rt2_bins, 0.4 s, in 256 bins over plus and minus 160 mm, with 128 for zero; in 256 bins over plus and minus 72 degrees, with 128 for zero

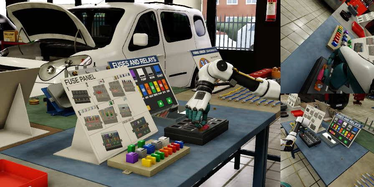R 574 -275 56, 1 0 -100, 69 72 1, 6, tips 17 32 106, 18 62 108, 7 43 74, -10 41 65, -21 40 59. Base. Camera 1089 1041 457, -21 -96 -19, -98 21 1

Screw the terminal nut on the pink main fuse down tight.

0 128 128 129 128 128 126 255 128 132 127 128 124 128 128 128 128 128 128 129 128 128 128 128 128 128
